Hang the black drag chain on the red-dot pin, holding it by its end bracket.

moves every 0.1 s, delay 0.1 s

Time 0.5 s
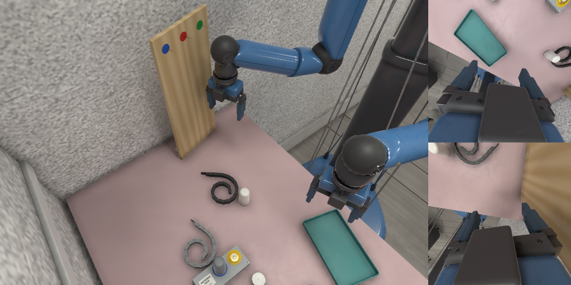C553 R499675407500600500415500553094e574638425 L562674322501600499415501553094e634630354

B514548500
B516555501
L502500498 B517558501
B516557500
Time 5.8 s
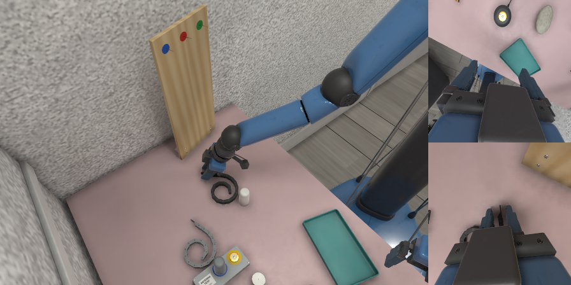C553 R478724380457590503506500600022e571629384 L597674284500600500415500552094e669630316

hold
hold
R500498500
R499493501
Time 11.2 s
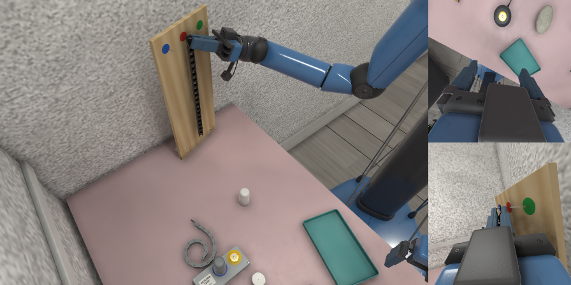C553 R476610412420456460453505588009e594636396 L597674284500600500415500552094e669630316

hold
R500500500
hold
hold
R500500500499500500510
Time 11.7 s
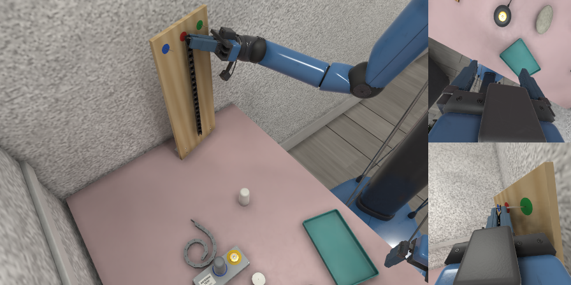C553 R476610413420456460453505588009e593636397 L597674284500600500415500552094e669630316

R500500500499500500506
hold
hold
hold
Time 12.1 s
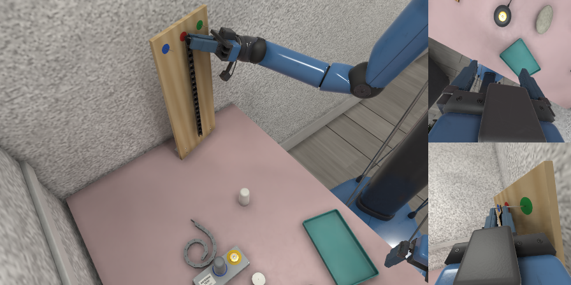C553 R475610413420456460453506588015e593636397 L597674284500600500415500552094e669630316

hold
R503501501
R507503503
R512506506
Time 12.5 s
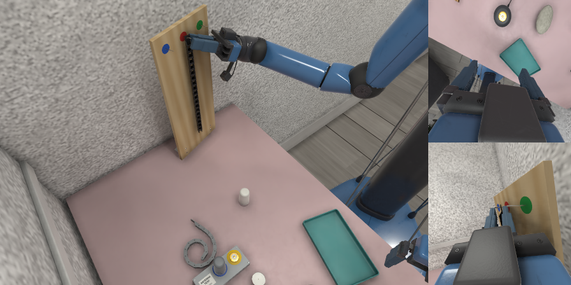C553 R476611413420456460453506588015e593636397 L597674284500600500415500552094e669630316

R517508507
R522510508
R527512507
R530511503
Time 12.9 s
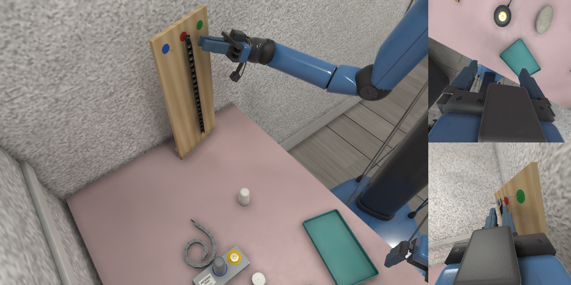C553 R486616417420456460453506588015e599637395 L597674284500600500415500552094e669630316

R529508496
R525505491
R520502490
R514501491
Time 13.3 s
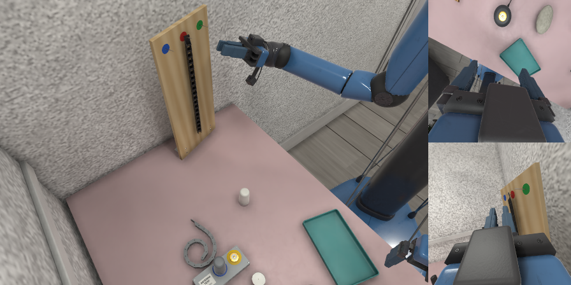C553 R497619415419456460454506588015e606638390 L597674284500600500415500552094e669630316

R509500493
R505500496
R502500498
hold
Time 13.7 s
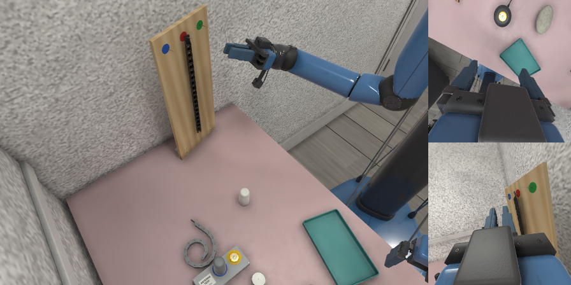C553 R500619412420456460453506588015e611638387 L597674284500600500415500552094e669630316

hold
hold
hold
hold
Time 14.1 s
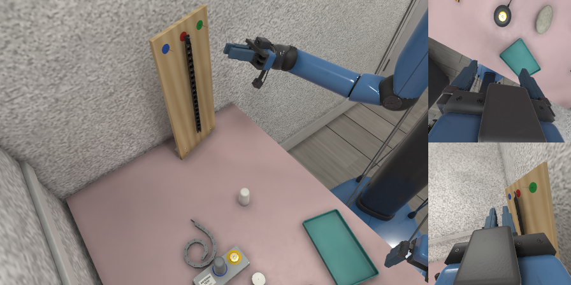C553 R500619412420456460453505588015e611638387 L597674284500600500415500552094e669630316

hold
hold
hold
hold
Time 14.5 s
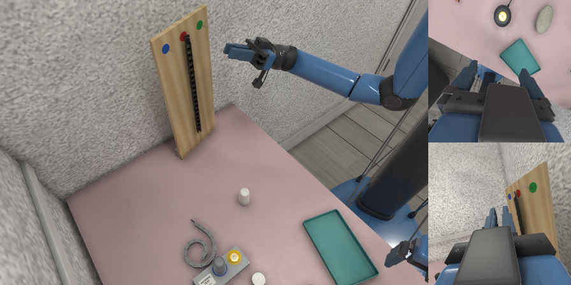C553 R500619412420456460453505588015e611638387 L597674284500600500415500552094e669630316

done
